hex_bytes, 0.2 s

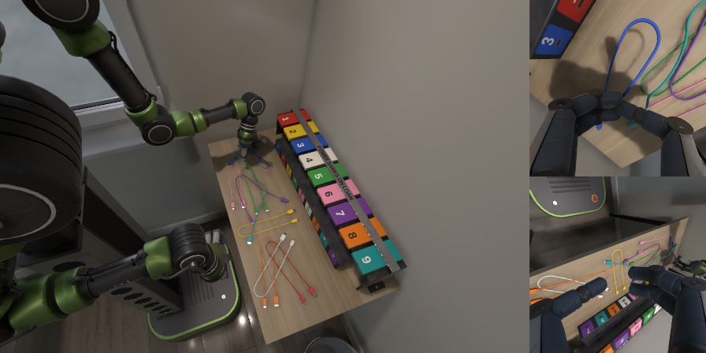R -118 733 255, 6 81 58, -27 -54 79, 25, tips 0 -22 130, 12 21 130, -12 21 130. L -45 840 720, 13 99 10, -53 16 -83, 0, tips 0 6 129, 12 -3 131, -12 -3 130. Base. Camera 910, 1 82 58, 100 -1 0

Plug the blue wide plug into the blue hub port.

8078017FD800800800CC480080080080080080080080080082B7B07268A58AA820FFF800800800800800800800800800800800800
